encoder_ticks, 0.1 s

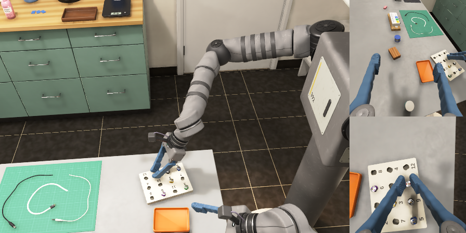R joints 75 15 -97 89 -154 76 43, 614 47 35, 47 17 -86, 34 -94 0, 10. L joints -17 61 22 139 72 -71 -138, 489 358 223, 80 -21 -57, -25 -97 0, 124. Camera 498 745 1028, 4 -70 -71, -100 -4 -2
2901,2216,950,3057,301,2913,2543,10,1859,2739,2294,3628,2869,1241,481,124

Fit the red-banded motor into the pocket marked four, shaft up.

2907,2218,951,3062,305,2919,2541,0,1859,2739,2295,3628,2869,1241,481,124
